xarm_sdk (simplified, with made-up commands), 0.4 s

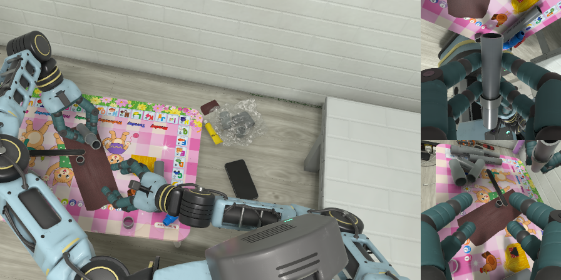R 363 283 438, 36 83 -43, 91 -22 34, 37, tips 19 -27 131, 19 27 131, -19 27 131, -19 -26 131. L 466 374 462, -37 -51 -78, 68 -72 15, 14, tips 19 16 131, 19 -15 130, -19 -15 131, -19 15 131. Camera -101 137 1488, 50 -5 -87, 9 -99 10
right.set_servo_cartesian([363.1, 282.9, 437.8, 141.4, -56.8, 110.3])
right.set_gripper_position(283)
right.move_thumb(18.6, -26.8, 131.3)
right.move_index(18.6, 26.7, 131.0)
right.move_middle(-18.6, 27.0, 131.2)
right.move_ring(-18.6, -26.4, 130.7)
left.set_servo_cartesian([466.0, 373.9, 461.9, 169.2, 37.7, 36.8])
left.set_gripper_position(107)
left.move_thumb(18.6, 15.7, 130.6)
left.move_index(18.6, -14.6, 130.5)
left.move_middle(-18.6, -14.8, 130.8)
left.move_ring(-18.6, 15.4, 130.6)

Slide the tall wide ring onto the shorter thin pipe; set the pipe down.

right.set_servo_cartesian([338.9, 270.2, 369.0, 171.5, -48.9, 83.4])
right.move_index(18.6, 26.6, 130.9)
right.move_middle(-18.6, 26.6, 130.4)
right.move_ring(-18.6, -26.3, 131.0)
left.set_servo_cartesian([466.0, 374.0, 461.9, 169.2, 37.7, 36.8])
left.set_gripper_position(4)
left.move_thumb(18.6, -1.9, 123.2)
left.move_index(18.6, 16.0, 111.8)
left.move_middle(-18.6, 17.0, 111.9)
left.move_ring(-18.6, -14.7, 112.7)
